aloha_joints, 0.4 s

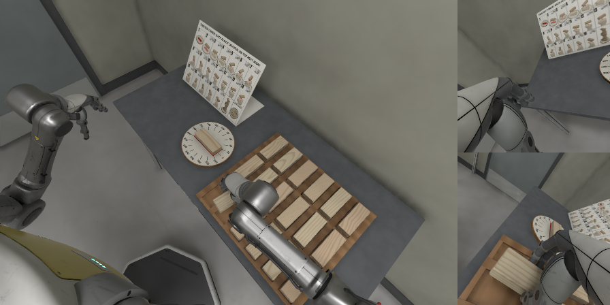R joints 20 58 -58 127 36 -47 16, 455 -181 797, 0 0 -100, 57 82 0, 44, tips 14 20 134, 26 80 135, 7 80 135, -11 44 66. L joints 6 23 -6 140 8 -109 33, 476 335 949, -1 0 -100, -97 -26 1, 104, tips 9 10 133, 25 -112 135, 6 -113 135, -11 -113 131. Torso joints 768. Base. Camera 175 -276 1587, 48 19 -86, 37 -93 1
[0.103, 0.400, -0.103, 2.445, 0.132, -1.906, 0.571, 1.00, 0.009, 0.010, 0.133, 0.025, -0.112, 0.135, 0.006, -0.113, 0.135, -0.011, -0.113, 0.131, 0.346, 1.019, -1.019, 2.218, 0.622, -0.813, 0.279, 0.43, 0.014, 0.020, 0.134, 0.026, 0.080, 0.135, 0.007, 0.080, 0.135, -0.011, 0.044, 0.066, 0.768, 0.000, 0.000, 0.000]

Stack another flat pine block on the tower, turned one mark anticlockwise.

[0.102, 0.400, -0.103, 2.445, 0.132, -1.906, 0.570, 1.00, 0.009, 0.010, 0.133, 0.025, -0.112, 0.135, 0.006, -0.113, 0.135, -0.011, -0.113, 0.131, 0.384, 0.770, -0.952, 2.146, 0.400, -1.091, 0.591, 0.28, 0.015, 0.035, 0.131, 0.025, 0.073, 0.134, 0.006, 0.072, 0.133, -0.011, 0.045, 0.061, 0.768, 0.000, 0.000, 0.000]
